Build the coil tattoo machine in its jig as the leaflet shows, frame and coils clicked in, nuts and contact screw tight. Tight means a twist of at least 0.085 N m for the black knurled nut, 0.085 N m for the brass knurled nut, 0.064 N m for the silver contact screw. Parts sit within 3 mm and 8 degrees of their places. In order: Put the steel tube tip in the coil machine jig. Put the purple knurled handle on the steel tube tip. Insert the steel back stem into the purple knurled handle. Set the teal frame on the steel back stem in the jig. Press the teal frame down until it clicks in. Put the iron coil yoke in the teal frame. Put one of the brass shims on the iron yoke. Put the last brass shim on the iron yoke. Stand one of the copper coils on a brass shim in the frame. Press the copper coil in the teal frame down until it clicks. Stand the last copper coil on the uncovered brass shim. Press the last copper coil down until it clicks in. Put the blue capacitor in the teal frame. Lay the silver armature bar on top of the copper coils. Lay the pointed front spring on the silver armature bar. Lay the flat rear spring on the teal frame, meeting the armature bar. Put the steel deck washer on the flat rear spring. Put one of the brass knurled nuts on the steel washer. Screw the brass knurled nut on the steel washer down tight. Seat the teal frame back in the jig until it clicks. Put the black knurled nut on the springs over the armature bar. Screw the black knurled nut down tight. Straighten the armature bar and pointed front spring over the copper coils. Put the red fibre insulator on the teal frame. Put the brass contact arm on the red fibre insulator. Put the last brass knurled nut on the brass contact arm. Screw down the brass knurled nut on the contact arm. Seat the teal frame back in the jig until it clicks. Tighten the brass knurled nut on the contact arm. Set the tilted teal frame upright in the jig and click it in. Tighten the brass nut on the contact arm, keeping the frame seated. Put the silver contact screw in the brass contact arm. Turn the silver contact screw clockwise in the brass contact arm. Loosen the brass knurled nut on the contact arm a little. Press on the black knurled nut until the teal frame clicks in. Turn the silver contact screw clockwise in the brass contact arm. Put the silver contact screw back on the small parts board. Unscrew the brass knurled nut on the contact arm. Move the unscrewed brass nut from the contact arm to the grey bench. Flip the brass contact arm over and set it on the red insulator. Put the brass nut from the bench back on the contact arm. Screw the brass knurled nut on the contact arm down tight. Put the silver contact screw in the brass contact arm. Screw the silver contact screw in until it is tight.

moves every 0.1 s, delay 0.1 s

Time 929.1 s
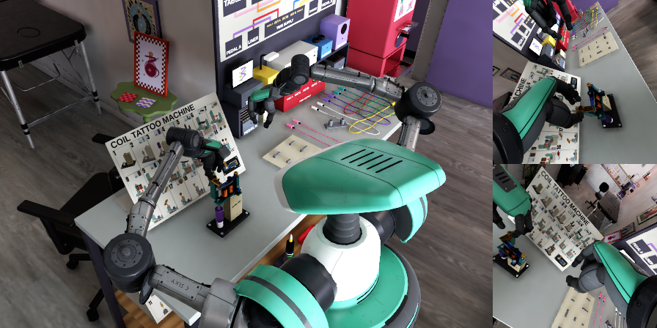C541 R507687520500600499415500553011t515528624i515565626m506544574r490540566l479539560e611659501 L474707486502600503461503408021t515472624i524437626m506434626r490460566l479461559e441677384

Lt500495499i500502499m500503499
R500499500500499500500 Lt501489497i499505498m500505498r500500497l500499498
Lt500501500i500499500m501500500r500501500l500500501
R500500500 Li500497501m500498501r500500501l500500501
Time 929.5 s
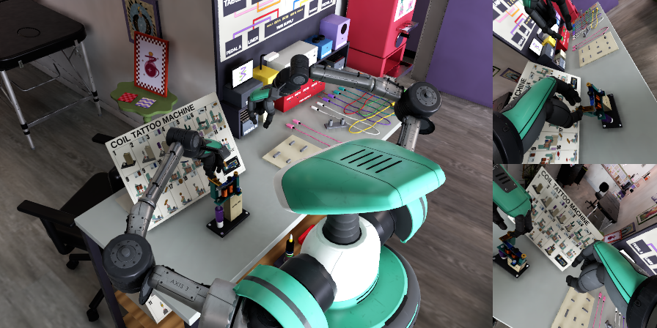C541 R507687520500600499415500553011t515528624i515565626m506544574r490540566l479539560e611659501 L474707486502600503461503408007t516463622i523441624m506439624r490459564l479461558e441677384

Lt499507502r500500502
L499500499t500508501i500494500m500494500
L499501499501500500500i500495500
L499502499502500499500
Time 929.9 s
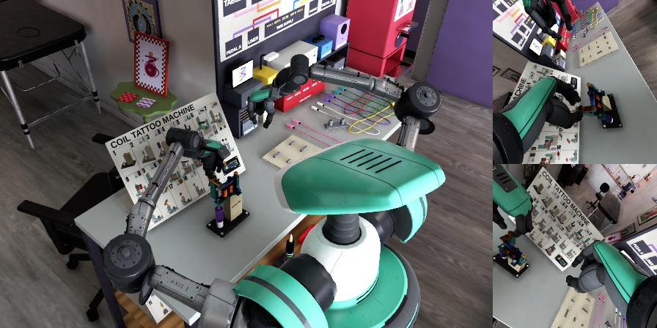C541 R507688520500600499415500553011t515528624i515565626m506544574r490540566l479539560e611659501 L473708486502600503461503408022t515471624i523435625m506434625r490460566l479461560e441677384

L499502498503499499500
L499502498
hold
hold
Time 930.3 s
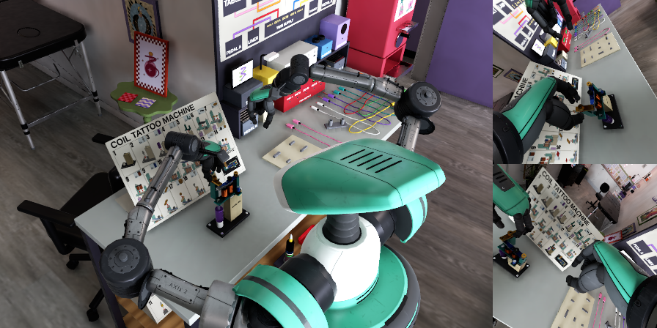C541 R507688520500600499415500553011t515528624i515565626m506544574r490540566l479539560e611659501 L473708486503600506462507408027t515474624i523433625m507432625r490460566l479461560e440678382

hold
L501503500m500501500
L501506501500501499500t500492498i500503499m500503499r500500499l500500499
L501508501t500498500i500501500m500501500r500500501l501500500
L501508501t500496500i500502500m500501500r500500499
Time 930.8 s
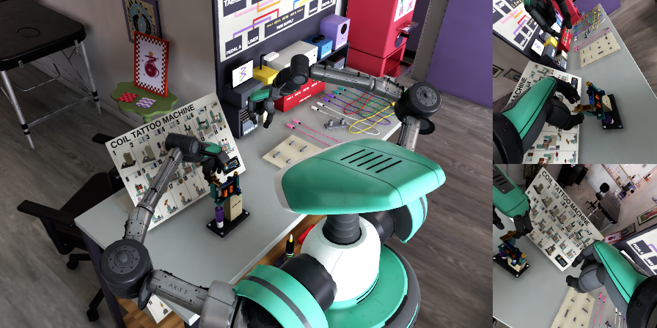C541 R507688520500600499415500553011t515528624i515565626m506544574r490540566l479539560e611659501 L473710486503600506462507408025t515473624i523433625m507433625r490460566l479461560e440679382

Lt501487496i499506498m499506498r500500498l500499498
L501502500t500501500i500499500m500500501r500500499l500499500
Lt501492498i500504499m500504499r500500499l500500499
Lt502484495i499507499m500507498r500500497l500500498
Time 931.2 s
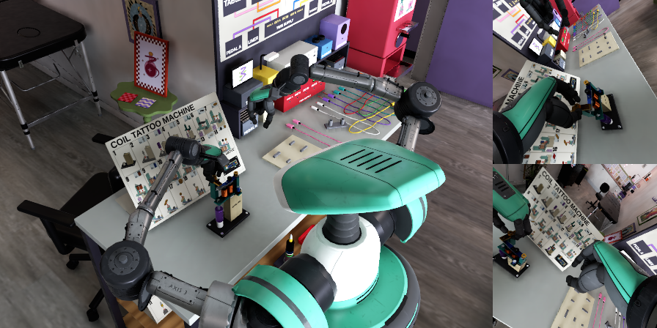C541 R507688520500600499415500553011t515528624i515565626m506544574r490540566l479539560e611659501 L473712486504600506461507408013t516465622i523437624m506437624r490460564l479460558e440680382

Lt502480493i499510497m499510496
Lt499507502i501496502m500498502r500500502l500500502
L500499501t499505501i501496501
Lt499500500i500499500m501499501r500500501l500500501
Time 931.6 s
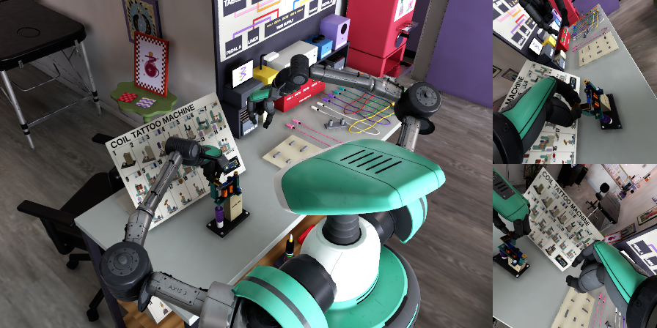C541 R507687520500600500415500553011t515528624i515565626m506544574r490540566l479539560e611659501 L473712486504600506461507408007t516462622i523440624m506440623r490460563l478461557e440680382

Lt500495499i500502499m500502499r500500497l501500497
Lt500494499i500503500m500503499l501500497
R500499499 Lr500500497l501499497
Lr500500497l501500498
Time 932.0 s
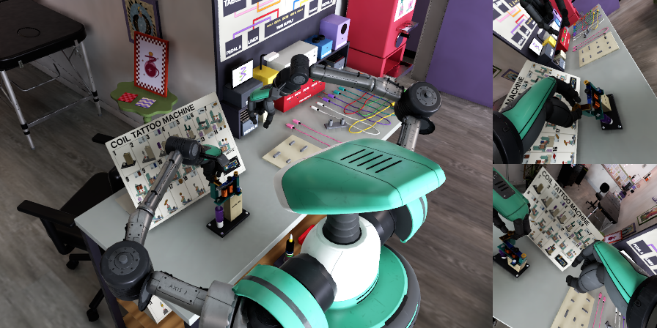C541 R507687520500600499415500553011t515528624i515565626m506544574r490540566l479539560e611659501 L473712486504600506461507408009t515464623i523440624m506440624r490460562l479461556e440680382

Lt500498500l500500498
Lr500499498l500500498
Lt501496499m500501500
L500500499r500499498l500499498
Lt501495499i500502500m500502500r500499498
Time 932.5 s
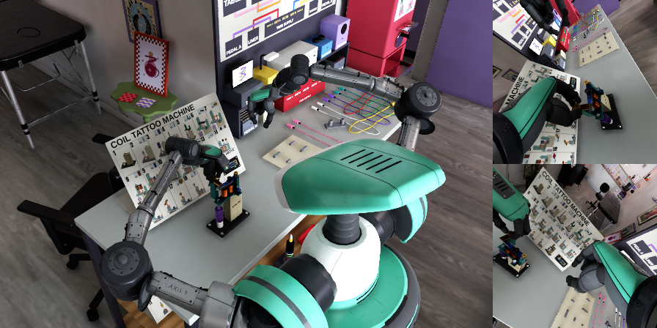C541 R507687520500600499415500553011t515528624i515565626m506544574r490540566l479539560e611659501 L473712486504600506461507408009t515464623i523440625m506440624r490459559l479460553e440680382

L500500500t500495498m500503499
Lt500494498i499503499m500504499r499499499l500499499
Lt501492497i499504498m500504498r499499499
Ll500499499
Lt501491498r500499499
hold
Lt501486495i499506498m499506498
Lt502484494i499507498m499507497
Lt502484494i499508498
Lt502483493i499509497m500507497
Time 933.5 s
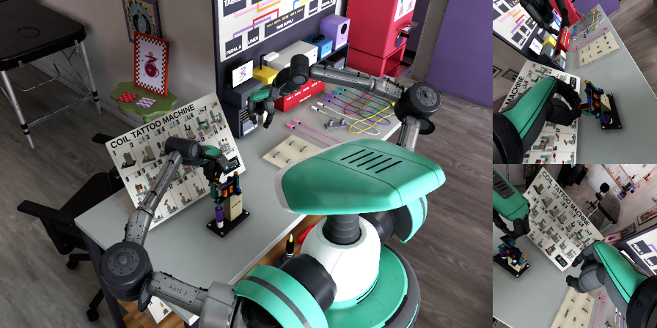C541 R507687520500600500415500553011t515528624i515565626m506544574r490540566l479539560e611659501 L473712486504600506461507408005t515462623i524441624m506443624r490457556l478458551e440680382

Lt502484494i498508498
Lm500506498
Lt502482493i498509497m500507497
Lt502484494i499508497m500506498
Lm500506497
L501500500500501500500
L500500500500506500500
L500500500500511500500
L500500500500509500500
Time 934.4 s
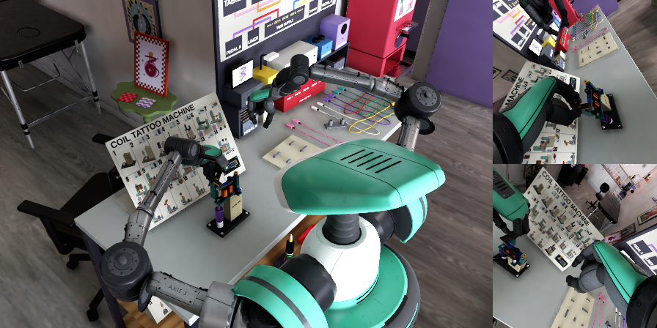C541 R507687520500600499415500553011t515528624i515565626m506544574r490540566l479539560e611659501 L473712486504600506459507409004t515462623i524442625m506443624r490457556l478458551e440680382

hold
hold
L500500500500506500500
L500500500500511500500
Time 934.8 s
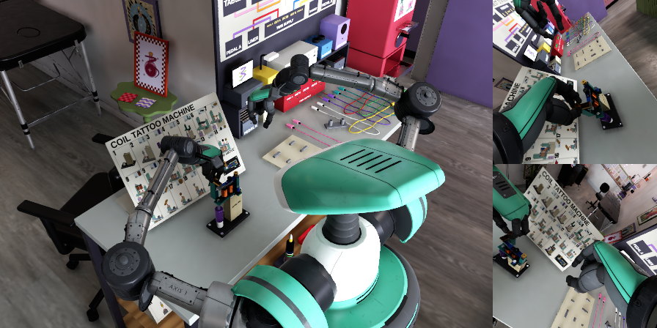C541 R507687520500600499415500553011t515528624i515565626m506544574r490540566l479539560e611659501 L473712486504600506452507413004t516461623i524441625m506443624r490457556l478458551e440682383

L500500500500510500500
hold
hold
hold
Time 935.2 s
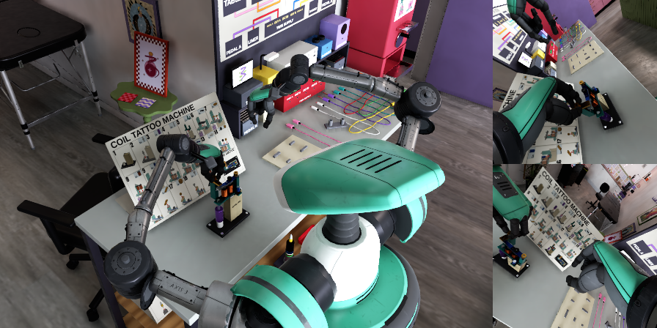C541 R507687520500600499415500553011t515528624i515565626m506544574r490540566l479539560e611659501 L473712486505600505442507419004t517461623i524441625m506443624r490457556l478458551e441683385

L500500500500506500500
L500500500500511500500t499485494i498509497m500505498
L500500500500510500500
hold
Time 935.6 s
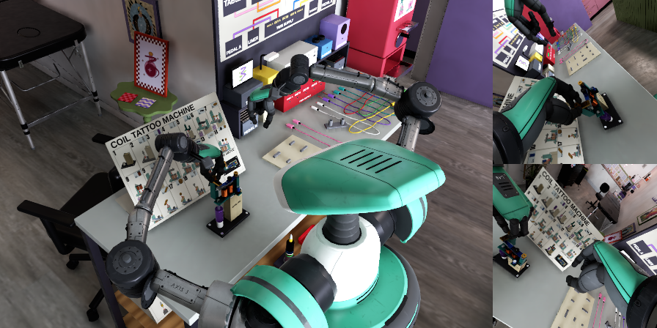C541 R507687520500600499415500553011t515528624i515565626m506544574r490540566l479539560e611659501 L473712486505600505436507423004t517461623i524441625m506443624r490457556l478458551e441684387

Lt498485494
Lt498483493i497511496m500505498
Lt499480491i497512495m500507497
L501499500500503500500t499478489i497514494m500508496
L500499501500509500500t499477489i497515494m500509496
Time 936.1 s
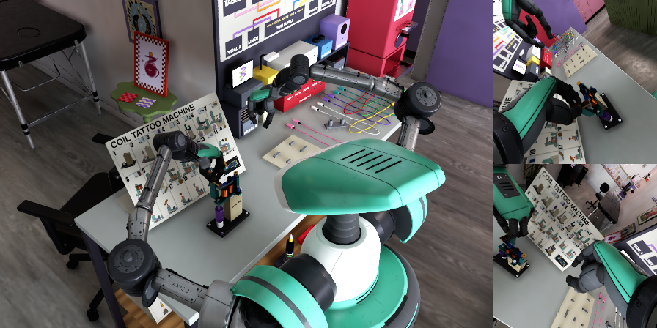C541 R507687520500600499415500553011t515528624i515565626m506544574r490540566l479539560e611659501 L473712486505600505433507426003t517460623i524441625m506444624r490457556l478458551e442685388

L500499501500511500500
Lt498478490
hold
hold
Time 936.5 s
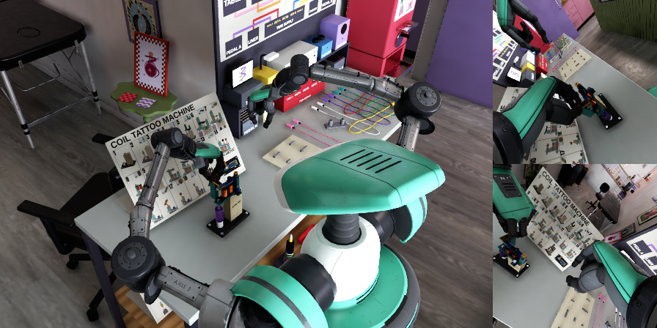C541 R507687520500600499415500553011t515528624i515565626m506544574r490540566l479539560e611659501 L473712486506600504426507433003t518460623i523441625m506445624r490457556l478458551e443685390

L500500500500506500500
L499500500500511500500
L500500500500510500500t496477490
hold
